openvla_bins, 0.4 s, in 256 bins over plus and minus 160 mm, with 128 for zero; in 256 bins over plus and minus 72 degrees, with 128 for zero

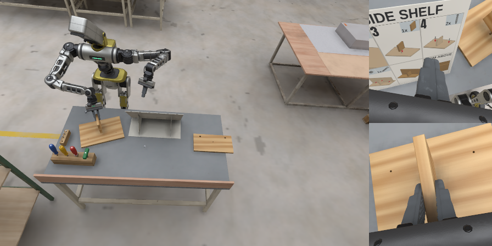R -662 -32 1588, 12 93 34, -93 23 -28, 15. L -303 -202 1536, -31 90 31, -91 -37 17, 0. Base. Camera 1437, 10 -60 -79

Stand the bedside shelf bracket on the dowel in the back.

127 132 133 128 128 128 2 128 128 128 128 128 128 0 128 128 128
